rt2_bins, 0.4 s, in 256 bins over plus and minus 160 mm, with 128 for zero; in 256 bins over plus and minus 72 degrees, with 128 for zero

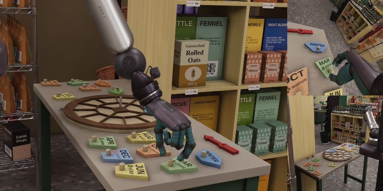R 475 -417 47, 0 0 -100, 68 -73 0, 31, tips 15 24 124, 23 70 125, 7 70 125, -10 40 66, -21 39 59. Base. Camera 0 -1224 437, 42 87 -26, 90 -42 5

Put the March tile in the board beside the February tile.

0 128 130 128 128 128 128 171 128 128 128 128 128 128 128 128 128 128 128 128 128 128 128 128 128 128
